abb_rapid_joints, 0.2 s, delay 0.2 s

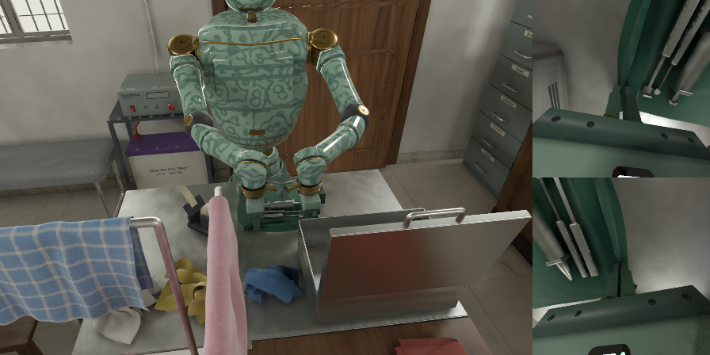R joints 68 -8 -51 45 75 -113 -15, 589 -7 16, 2 0 -100, 100 2 2, 2. L joints 68 18 -63 67 93 -112 -9, 583 145 15, 2 0 -100, -100 -6 -2, 7. Torso joints 292. Base. Camera 1381 25 769, -81 0 -59, 3 100 -3
T_ROB_R: MoveAbsJ [68.4,-7.6,-50.9,44.9,75.3,-113.0,-14.7], vmax, fine, tool0;
T_ROB_R: g_MoveTo 2.1;
T_ROB_L: MoveAbsJ [68.5,18.4,-62.7,67.4,92.9,-112.2,-9.0], vmax, fine, tool0;
T_ROB_L: g_MoveTo 6.7;
Set_torso [292.3];
Set_base [0.0,0.0,0.0];

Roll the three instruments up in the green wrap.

T_ROB_R: MoveAbsJ [63.6,-1.7,-51.1,63.5,76.3,-118.7,-6.9], vmax, fine, tool0;
T_ROB_R: g_MoveTo 0.0;
T_ROB_L: MoveAbsJ [66.8,23.8,-62.7,80.7,91.0,-111.7,-2.8], vmax, fine, tool0;
T_ROB_L: g_MoveTo 6.3;
